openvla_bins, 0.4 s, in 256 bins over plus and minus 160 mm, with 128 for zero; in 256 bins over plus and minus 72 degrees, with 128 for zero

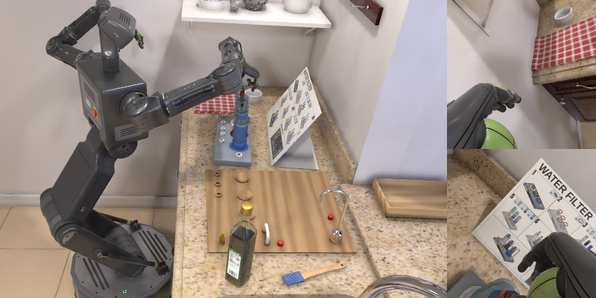R 105 -261 1830, -7 82 57, 98 -4 18, 16, tips 15 25 124, 15 70 125, 7 43 74, -10 40 66, -21 39 60. L -440 -476 1992, -6 82 57, -83 27 -48, 96, tips 15 12 123, 21 -106 124, 4 -106 125, -13 -107 122, -28 -104 102. Base. Camera 1022, 7 -82 -57

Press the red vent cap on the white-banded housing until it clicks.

127 134 132 128 128 128 47 128 128 128 128 128 128 128 128 128 128 128 128 128 128 128 127 128 127 128 128 128 255 128 128 128 128 128 128 128 128 128 128 128 128 128 128 128 128 128 128
